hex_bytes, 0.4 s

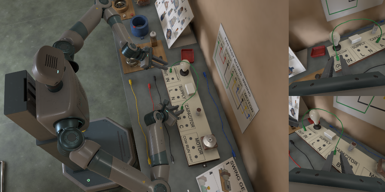R 77 1454 641, 53 69 49, 69 -3 -72, 27. L 10 1450 928, 76 65 -3, -8 4 -100, 24. Base. Camera 1555, -7 89 45, 100 8 0

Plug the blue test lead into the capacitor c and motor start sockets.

89991374881F7566CAC2B9427EB7A880171D944C6F800800800
